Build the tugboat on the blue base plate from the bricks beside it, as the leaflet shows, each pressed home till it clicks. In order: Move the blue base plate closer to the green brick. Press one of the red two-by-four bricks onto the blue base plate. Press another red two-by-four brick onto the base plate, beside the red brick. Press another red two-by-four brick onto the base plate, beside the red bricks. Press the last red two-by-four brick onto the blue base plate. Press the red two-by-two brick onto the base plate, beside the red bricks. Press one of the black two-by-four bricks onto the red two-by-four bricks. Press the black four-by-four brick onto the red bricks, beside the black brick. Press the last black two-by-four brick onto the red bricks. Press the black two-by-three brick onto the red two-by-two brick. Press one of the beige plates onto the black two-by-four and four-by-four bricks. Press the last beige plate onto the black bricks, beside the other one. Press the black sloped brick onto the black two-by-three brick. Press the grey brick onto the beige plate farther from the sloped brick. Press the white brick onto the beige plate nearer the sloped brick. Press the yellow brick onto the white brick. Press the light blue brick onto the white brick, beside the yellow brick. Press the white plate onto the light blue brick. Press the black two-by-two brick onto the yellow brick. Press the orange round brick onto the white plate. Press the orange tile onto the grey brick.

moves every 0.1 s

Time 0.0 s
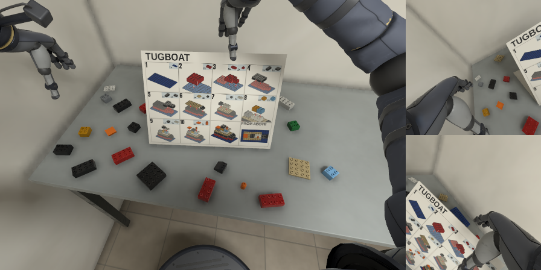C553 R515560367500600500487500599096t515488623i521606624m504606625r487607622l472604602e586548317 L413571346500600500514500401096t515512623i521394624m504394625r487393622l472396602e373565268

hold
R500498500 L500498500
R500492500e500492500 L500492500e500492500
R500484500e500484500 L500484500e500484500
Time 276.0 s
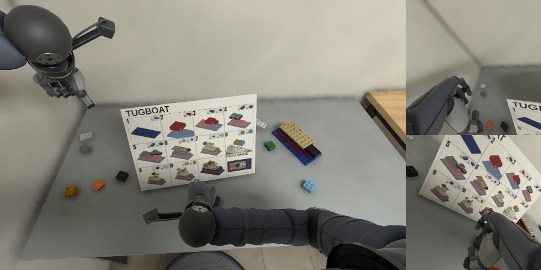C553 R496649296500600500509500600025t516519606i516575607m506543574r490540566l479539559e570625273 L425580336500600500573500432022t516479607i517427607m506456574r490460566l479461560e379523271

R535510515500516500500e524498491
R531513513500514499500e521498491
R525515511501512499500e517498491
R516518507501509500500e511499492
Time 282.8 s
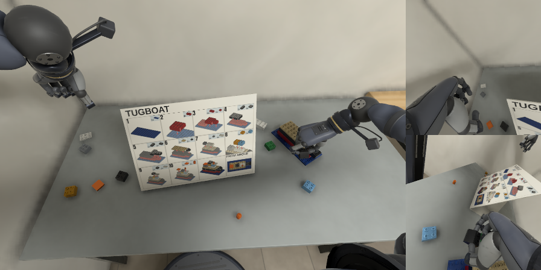C553 R588644338500600498401500489016t517525607i517567608m506545563r490543556l478542551e628568273 L425580336500600500573500432022t516479607i517427607m506456574r490460566l479461560e379523271

R528498513500482499500
R529500514500482499500t500508496i502489495
R529502514500482499500t501510496i502488494
R527506513500483499500t501511495i502486493
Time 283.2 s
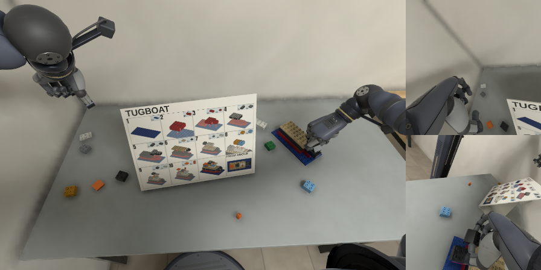C553 R601644344500600499407500462016t517525607i518567608m506545563r490543556l478542551e622572283 L425580336500600500573500432022t516479607i517427607m506456574r490460566l479461560e379523271

R521511510499486499500t501513495i502485493
R514515507499489499500t501515494i503484492
R507515503500493499500
R502513500
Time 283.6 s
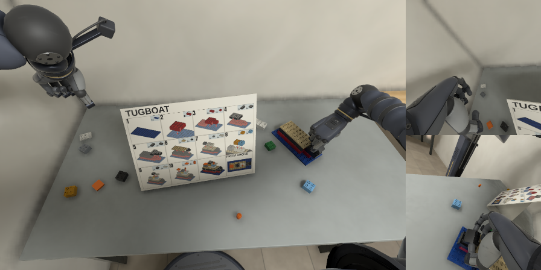C553 R606650347501600498414500450015t517525607i519567608m506545563r490543556l478542551e614576291 L425580336500600500573500432022t516479607i517427607m506456574r490460566l479461560e379523271

Rt500510496i500488495
R500502500t500506497i499492496
hold
hold
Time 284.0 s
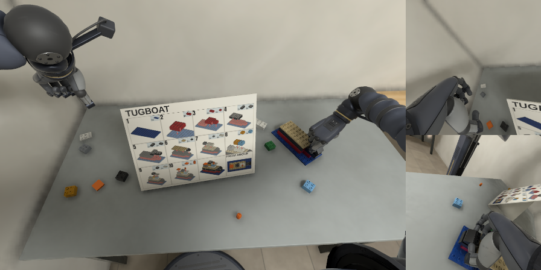C553 R606652347501600498414500450016t517525607i517567608m506545563r490543556l478542551e613577292 L425580336500600500573500432022t516479607i517427607m506456574r490460566l479461560e379523271

R500501500
R500502500
R499503500500499501500
R499504500
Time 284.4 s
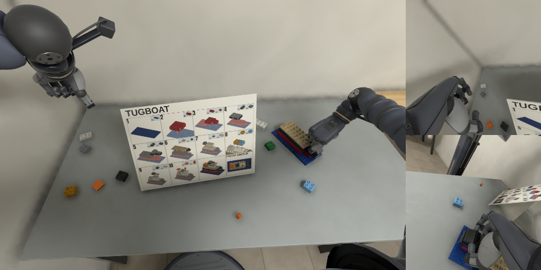C553 R606653347500600498414499449016t517525606i517568608m506545563r490543556l478542551e613577292 L425580336500600500573500432022t516479607i517427607m506456574r490460566l479461560e379523271

R501502499
R502501499
R501501500
R500500502
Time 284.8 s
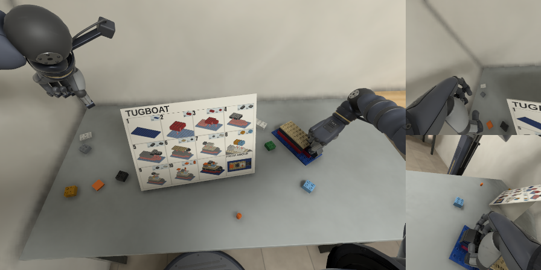C553 R607653347500600498414499449016t517525606i517568608m506545563r490543556l478542551e612578293 L425580336500600500573500432022t516479607i517427607m506456574r490460566l479461560e379523271

R499500502
R498500501
R497500499
R498500497
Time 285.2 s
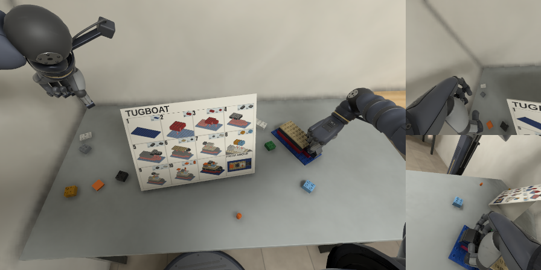C553 R606653347500600498414500449016t517525606i517568608m506545563r490543556l478542551e612578293 L425580336500600500573500432022t516479607i517427607m506456574r490460566l479461560e379523271

R501500497
R503500498
R502500500
R500501502
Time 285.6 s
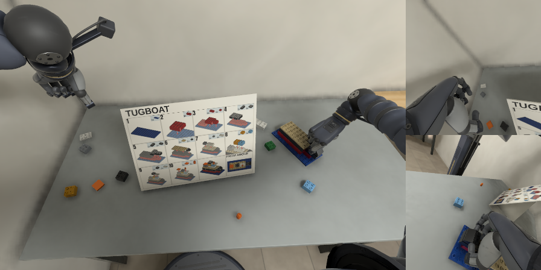C553 R606653346500600498414499449016t517525606i517568608m506545563r490543556l478542551e613578292 L425580336500600500573500432022t516479607i517427607m506456574r490460566l479461560e379523271

R499504502
R500507501i502490497
R500510500t500508497i502489496
R500511500t500509497i502487495
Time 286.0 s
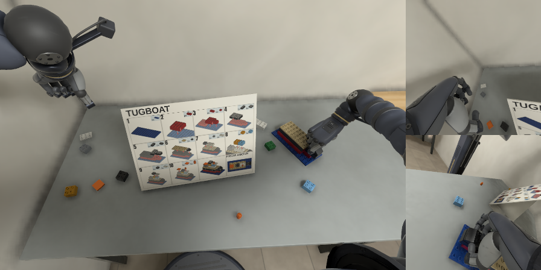C553 R607654347500600499414500449016t517526605i518568608m506545563r490543556l478542551e612579294 L425580336500600500573500432022t516479607i517427607m506456574r490460566l479461560e379523272

R500510499t500511496i502486494
Rt501513497i502484494
Rt501514496i503483493
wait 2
R499505499
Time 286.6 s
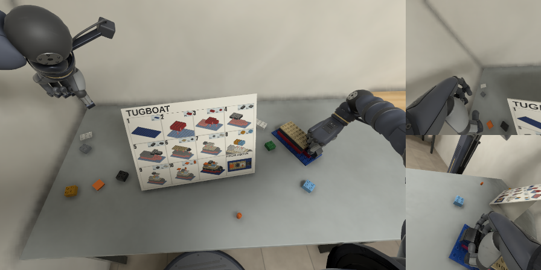C553 R607655348500600499414500449016t517526605i518568608m506545563r490543556l478542551e612579294 L426580336500600500573500432022t516479607i517427607m506456574r490460566l479461560e379523272

R499500499
R499500498
R500500498
hold
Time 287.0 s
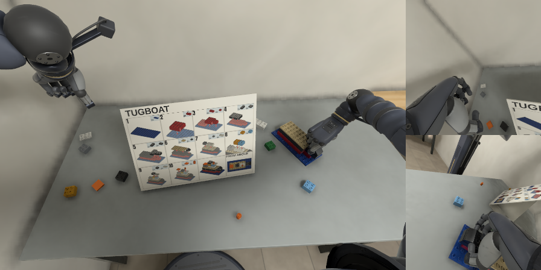C553 R606654347500600499414500449015t517525606i518567609m506545563r490543556l478542551e612578292 L425580336500600500573500432022t516479607i517427607m506456574r490460566l479461560e379523271

R501501500t501513495i502485492
R501501501t500508497i501490495
R500501502t501509497i502489495
R499501501t501511496i503487494
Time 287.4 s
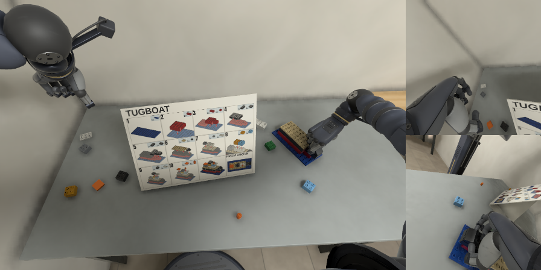C553 R606654347501600498414500449015t517526606i517568609m506545563r490543556l478542551e612578293 L425580336500600500573500432022t516479607i517427607m506456574r490460566l479461560e379523272

R498501501t501512496i503485493
R498501500t500514495i502484492
R498501498t500515494
hold
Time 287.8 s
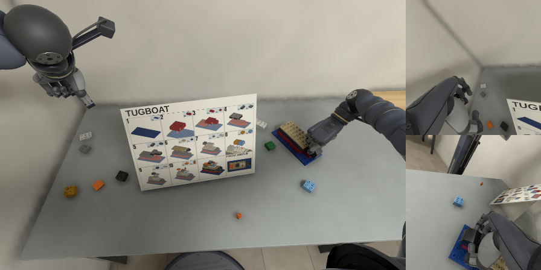C553 R606654347501600499414500449015t517525606i517567609m506545563r490543556l478542551e612578293 L425580336500600500573500432022t516479607i517427607m506456574r490460566l479461560e379523271

R500501498
R501501498
R503501499
R503501500
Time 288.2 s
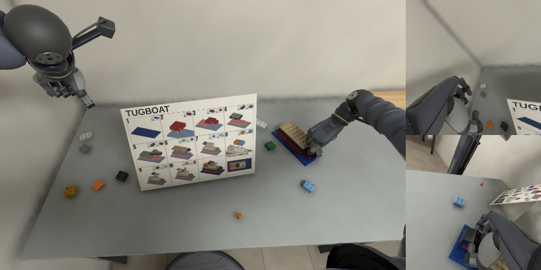C553 R606654346500600498414500449015t517526606i517568609m506545563r490543556l478542551e613578292 L425580336500600500573500432022t516479607i517427607m506456574r490460566l479461560e379523271

R502501501
R501501502
R500501503
R498501503
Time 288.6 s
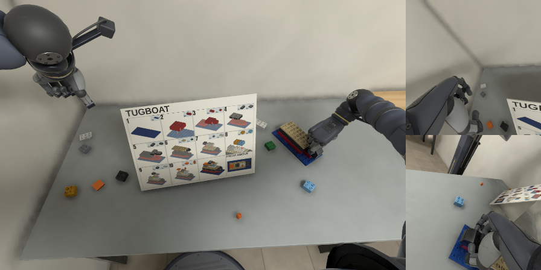C553 R607654347501600498414500449015t517526606i517568609m506545563r490543556l478542551e612579293 L425580336500600500573500432022t516479607i517427607m506456574r490460566l479461560e379523272

R497501501
R496501500
R497501498
R498501497
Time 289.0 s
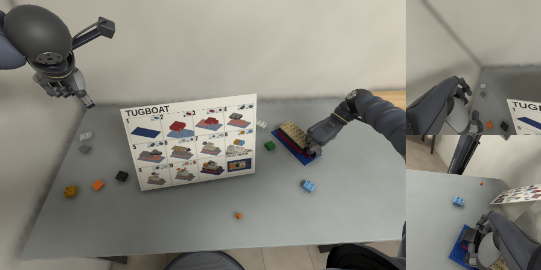C553 R605654347501600498414500449015t517525606i517567609m506545563r490543556l478542551e612579293 L425580336500600500573500432022t516479607i517427607m506456574r490460566l479461560e379523271

R501501497
R503501498
R503501499
R502502500
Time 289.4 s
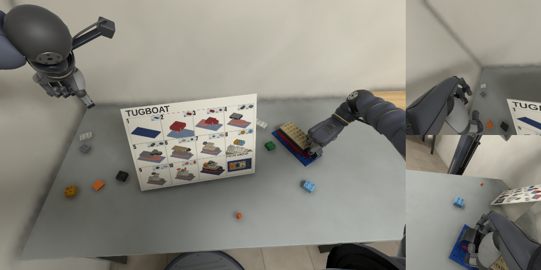C553 R606654346500600498414500449015t517526606i517568609m506545563r490543556l478542551e613578292 L425580336500600500573500432022t516479607i517427607m506456574r490460566l479461560e379523271

R500503502
R500505502
R500509502
R500512501
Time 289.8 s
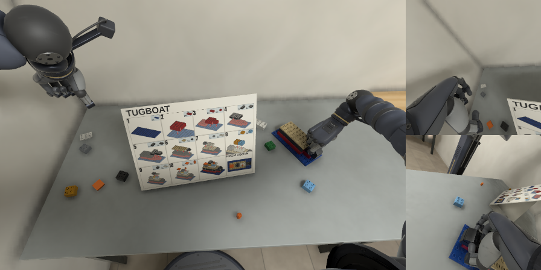C553 R606655347500600499414500449015t517526605i517568608m506545563r490543556l478542551e612579294 L425580336500600501573500432022t516479607i517427607m506456574r490460566l479461560e379523272

R500514501
R500514501
Rt501513497
R499512501
hold
R499511501t501510499i503486495
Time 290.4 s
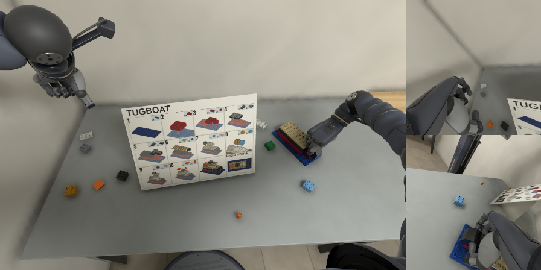C553 R607655347500600499414500449015t517526604i517569608m506545563r490543556l478542551e612580294 L426580337500600501573500432022t516479607i517427607m506456574r490460566l479461560e379523272

R499506501t500503500i501495499e500497500
R499500501t500499500i500501500e502496499
R499500500t499497501i499502500e501499499
R499500500t499496502i499504500
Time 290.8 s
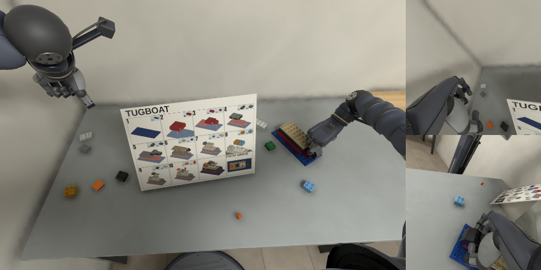C553 R606655346500600498414500449017t517525604i517570608m506545563r490543556l478542551e612578293 L425580336500600500573500432022t516479607i517427607m506456574r490460566l479461560e379523271

Rt498495500i499504500
R499498500t499496500i499504500m500499505r500498504l500498504
R500493500t500497500m500499506r500499503l500499503
R500487500t500498501m500500506r500498507l501498506
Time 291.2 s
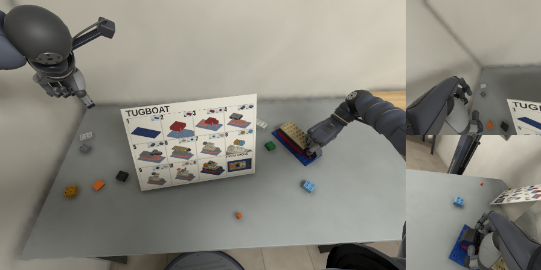C553 R606654347500600498414500449024t516520605i516575608m506544567r490542559l478540553e612578293 L425580336500600500573500432022t516479607i517427607m506456574r490460566l479461560e379523271

R500480500501500500500m500500506r500500504
R500475500t500499501m500500505r500500504l500500503
R500471499m500500504r500500502l500500502
R500471499m500500502r500500502l500500502
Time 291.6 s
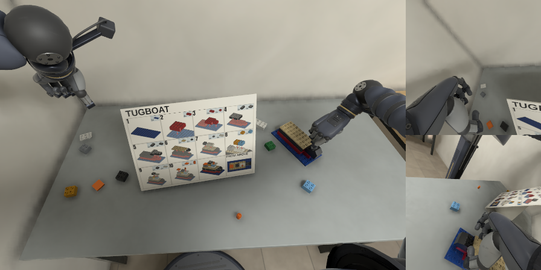C553 R606643347501600499414500449025t516519606i516575608m506544573r490541563l478540557e617573289 L425580336500600500573500432022t516479607i517427607m506456574r490460566l479461560e379523271

R500475500
R500481500501500501500r500500501
R500490500r500499501
hold
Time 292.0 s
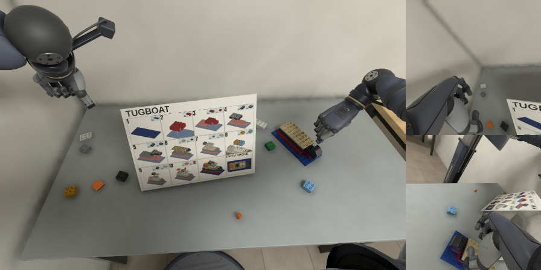C553 R606635347500600501414500449025t516519606i516575608m506544574r490541565l478539559e620570287 L425580336500600500573500432022t516479607i517427607m506456574r490460566l479461560e379523271

Rr500499501
hold
hold
B500500494
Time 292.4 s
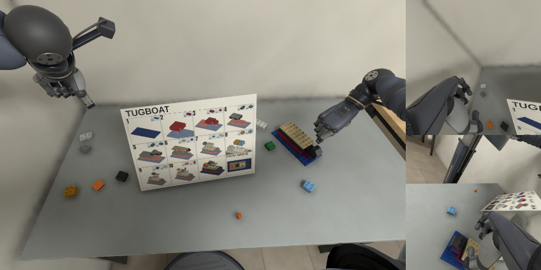C553 R606635347500600500414500449025t516519606i516575608m506544574r490540566l478539559e619570287 L425580336500600500573500432022t516479607i517427607m506456574r490460566l479461560e379523271

B500500484
B500500472
R502500499 L502500500 B500500461
B500500451
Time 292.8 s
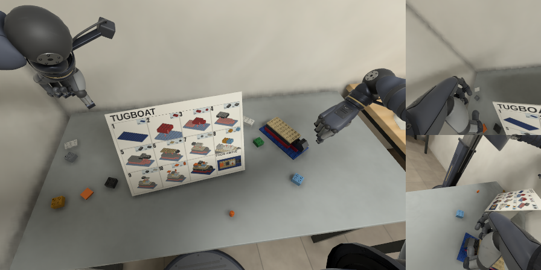C553 R606635346500600500414500449025t516519606i516575608m506544574r490540566l478539559e618570290 L426580336500600500573500432022t516479607i517427607m506456574r490460566l479461560e378523269

L502499500 B500500442
R501500499 B500500435
L501500500 B500500430
B500500426
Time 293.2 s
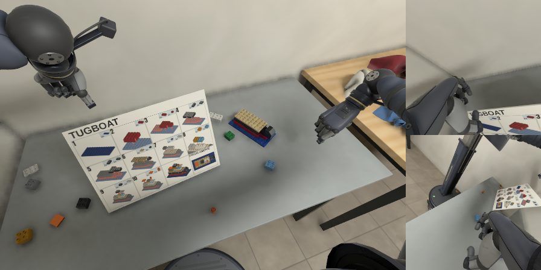C553 R606635346500600500414500449025t516519606i516575608m506544574r490540566l478539559e618570290 L426580336500600500573500432022t516479607i517427607m506456574r490460566l479461560e378523268

B500500424
L500500500 B500500424
B500500425
B500500427
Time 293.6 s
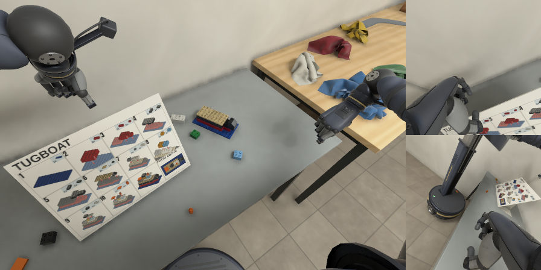C553 R606635346500600500414500449025t516519606i516575608m506544574r490540566l478539559e618570290 L426580337500600500573500432022t516479607i517427607m506456574r490460566l479461560e378523268

B500500432
B500500439
B500500447
R499500500 B500500456
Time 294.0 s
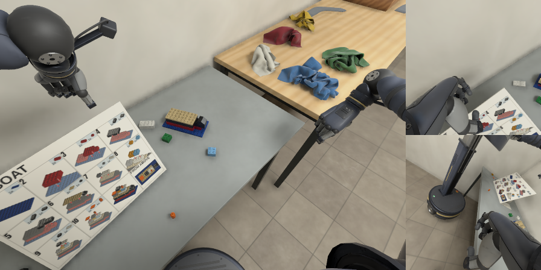C553 R606635346500600500414500449025t516519606i516575608m506544574r490540566l478539559e618570289 L426580337500600500573500432022t516479607i517427607m506456574r490460566l479461560e378523270

L498500499 B500500466
B500500477
R498499501 B500500489
L498500499
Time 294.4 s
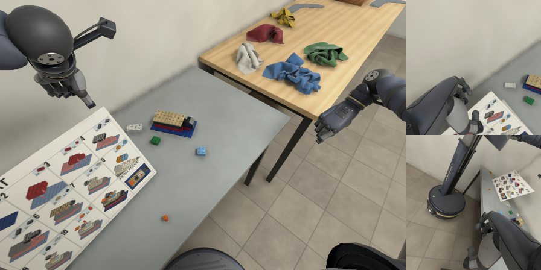C553 R606635347500600500414500449025t516519606i516575608m506544574r490540566l478539559e619570287 L425580336500600500573500432022t516479607i517427607m506456574r490460566l479461560e379523272

hold
hold
R500500500
hold
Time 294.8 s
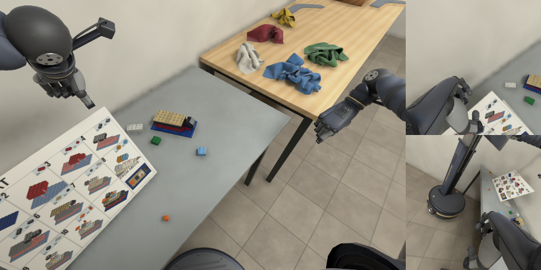C553 R606635347500600500414500449025t516519606i516575608m506544574r490540566l478539559e619570287 L425580336500600500573500432022t516479607i517427607m506456574r490460566l479461560e379523271

hold
hold
L496490496
L491481491
L482480482500499500500
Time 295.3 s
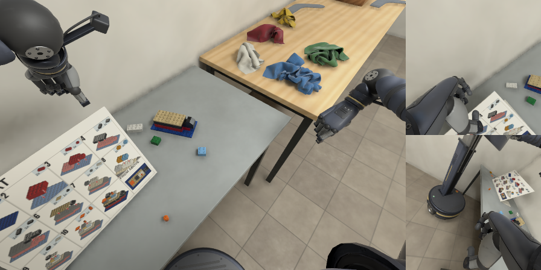C553 R606635347500600500414500449025t516519606i516575608m506544574r490540566l478539559e619570287 L424576334500600500573500432022t516479607i517427607m506456574r490460566l479461560e377522268

L473484473500498500500
L466491467
L463496465500498500500
L462498464e479519451
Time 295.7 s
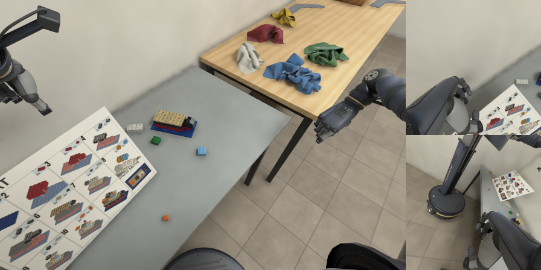C553 R606635347500600500414500449025t516519606i516575608m506544574r490540566l478539559e620570287 L410571321500600501575501434022t516479607i517427607m506456574r490460566l479461560e367528251

L462499463499498500500
L463501463499498500500
L463502463499498501500
L462504464500498501500
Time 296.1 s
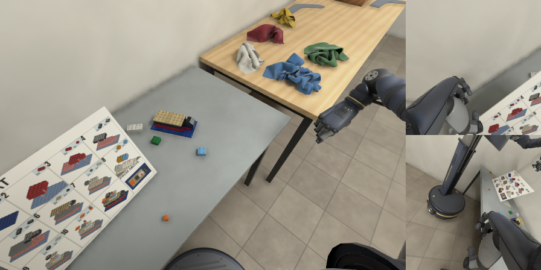C553 R606635347500600500414500449025t516519606i516575608m506544574r490540566l478539559e619570288 L393572305500600500577500436022t516479607i517427607m506456574r490460566l479461560e360541228

L462507464500498500500
L463510464499498500500
L465514465499498500500e511543455
L465517466500497500500e517543458
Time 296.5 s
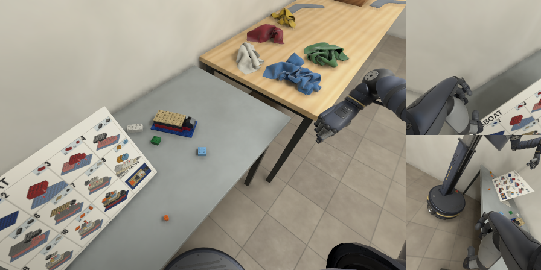C553 R606635347500600500414500449025t516519606i516575608m506544574r490540566l478539559e620570288 L376576289500600500579500438022t516479607i517427607m506456574r490460566l479461560e363560207

L466520467e521540458
L467524467499498501500e525535460
L467527468499497501500e527530463
L469530470e530526465
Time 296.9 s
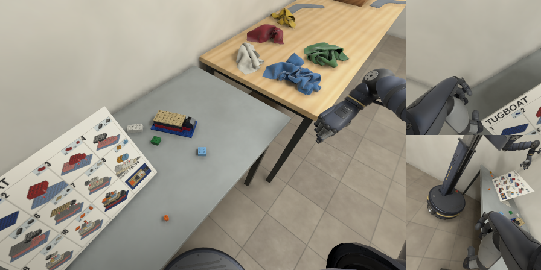C553 R606635347500600500414500449025t516519606i516575608m506544574r490540566l478539559e620570287 L361586274500600500581500441022t516479607i517427607m506456574r490460566l479461560e374576189

L471533471500498500500e531523468
L472534473500497501500e530519472
L473536473500497501500e529516476
L473536474e528514479
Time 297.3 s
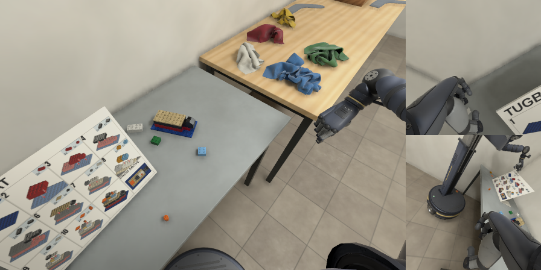C553 R606635347500600500414500449025t516519606i516575608m506544574r490540566l478539559e619570287 L349602262500600500583500444022t516479607i517427607m506456574r490460566l479461560e387585176

L474537474500498500500e523503479
L474537474500497500500e516486476
L474537474e510474477
L473536474500498501500e505469481
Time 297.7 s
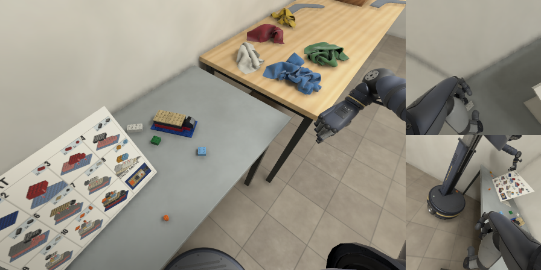C553 R606635347500600500414500449025t516519606i516575608m506544574r490540566l478539559e620570287 L337618250501600499584499446022t516479607i517427607m506456574r490460566l479461560e394581166

L473537475e499468487
L473537475501498500500e493469494
L474537475501497500500e489469499
L476536477e488479504
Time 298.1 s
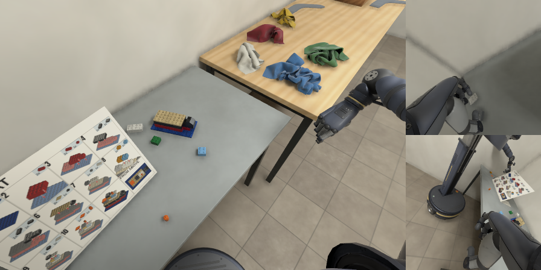C553 R606635347500600500414500449025t516519606i516575608m506544574r490540566l478539559e619570287 L325635238501600500586499449022t516479607i517427607m506456574r490460566l479461560e392567163

L478534480
L482532483500498501500
L486530487
L492526493
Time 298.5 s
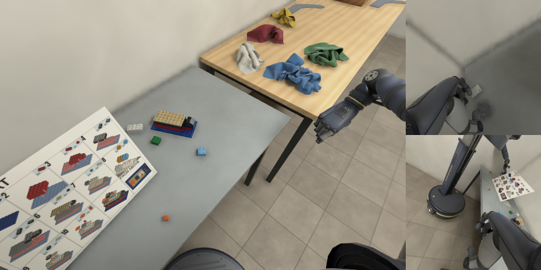C553 R606635347500600500414500449025t516519606i516575608m506544574r490540566l478539559e620570287 L317650231500600500587500451022t516479607i517427607m506456574r490460566l479461560e388567166

L496522496
L498518498
L499513500
L500506500
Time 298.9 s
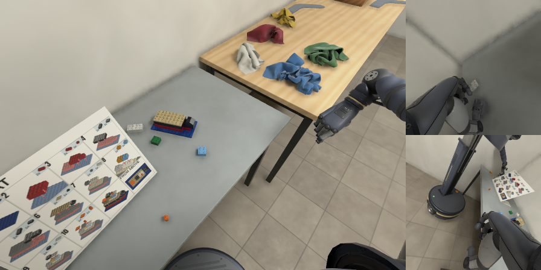C553 R606635347500600500414500449025t516519606i516575608m506544574r490540566l478539559e620570287 L316658229500600500587500451022t516479607i517427607m506456574r490460566l479461560e387571169

hold
hold
hold
L501503500500497499500
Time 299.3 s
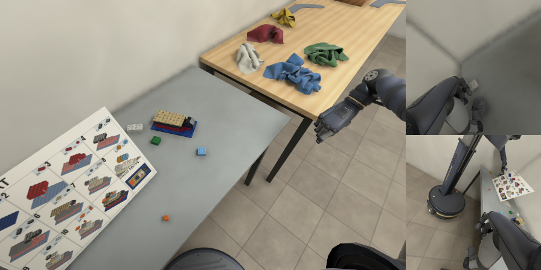C553 R606635347500600500414500449025t516519606i516575608m506544574r490540566l478539559e619570287 L316658229500600500587500452022t516479607i517427607m506456574r490460566l479461560e387571169

L502506499500495499500
L501507498
L500506499
L500504500
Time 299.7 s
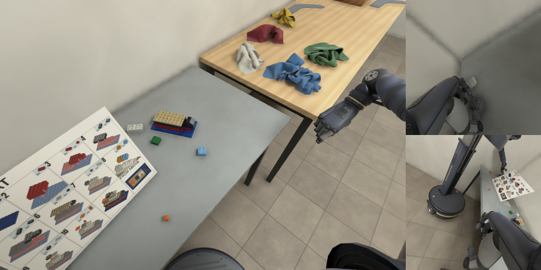C553 R606635347500600500414500449025t516519606i516575608m506544574r490540566l478539559e619570287 L316661229501600500589499455022t516479607i517427607m506456574r490460566l479461560e388574169

L500503500
L500502500
hold
hold
L500500500t501496500i500504500
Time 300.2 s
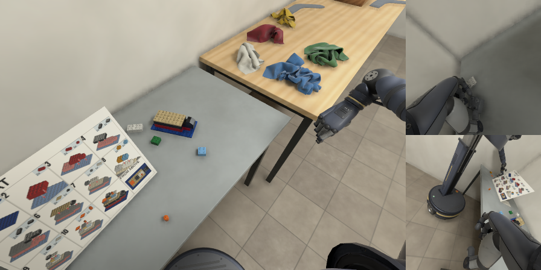C553 R606635347500600500414500449025t516519606i516575608m506544574r490540566l478539559e619570287 L316662229500600500589499455022t516479607i517427607m506456574r490460566l479461560e388575169

L500501500t501495500i500505500
hold
Lt500497500i500505500
Lt500503500
Lt500501499i500501499
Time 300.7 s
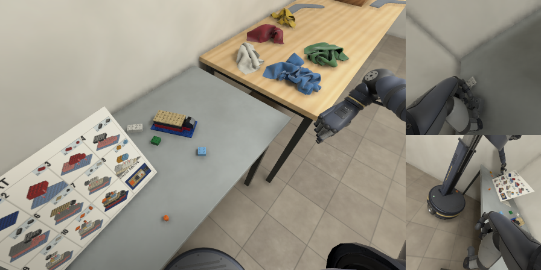C553 R606635347500600500414500449025t516519606i516575608m506544574r490540566l478539559e619570287 L316662229500600500589500455017t517477607i517433608m506456574r490460566l479461560e388575169

Lt500498498i500503498m500500499r500499498l500500499
Li500502499m500500497r500500497l500499498
Lt500496499i500503499
Li501505499m500500497r500500497l501499498
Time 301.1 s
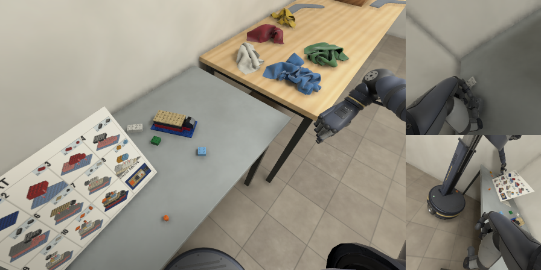C553 R606635347500600500414500449025t516519606i516575608m506544574r490540566l478539559e619570287 L316662229500600500589500455016t517475606i517433607m506456571r490460564l478460558e388575169

Lt500496499i501506499m500500497l501500498
Lt500495498i501507498r500499498l500500498
Lm500500498r500499498l500500498
Lt500494497i501508497m500500498r500499498
hold
Lt500492497i501509496m500500498r500499498l500499498
